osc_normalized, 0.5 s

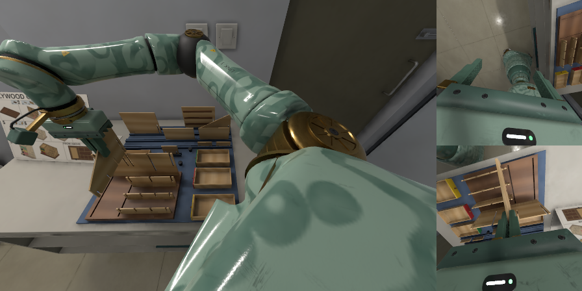R 516 -154 243, 0 0 -100, 87 49 0, 3. L 402 219 361, 0 0 -100, 0 -100 0, 110. Base. Head -62 46. Camera 109 -71 543, 33 -61 -72, -88 -48 0

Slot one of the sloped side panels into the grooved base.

[-0.001, 0.001, -0.189, 0.000, 0.000, 0.000, 1.00, 0.000, 0.000, 0.000, 0.000, 0.000, 0.000, -1.00, 0.000, 0.000, 0.000, 0.000, 0.000]
